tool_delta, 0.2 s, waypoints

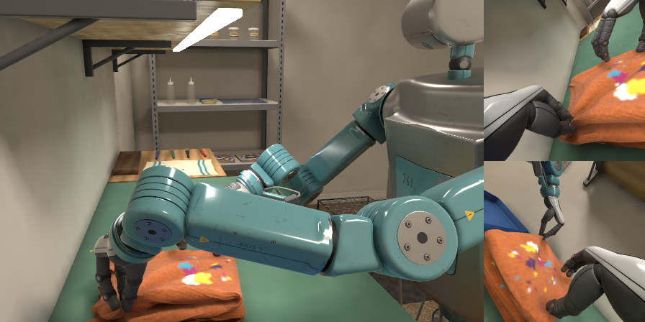R -77 332 677, -37 91 -19, -81 -42 -40, 60, tips 15 9 124, 21 84 125, 4 84 125. L -173 329 502, -10 99 9, 72 13 -68, 0, tips 17 -38 126, 23 -51 126, 4 -45 124. Base. Camera 414, 0 24 97, 100 0 0

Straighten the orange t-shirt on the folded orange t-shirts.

R500500500500500500501t500499501i500501500m500500500 L500500500t502465483i495524489m501507496 B500500500
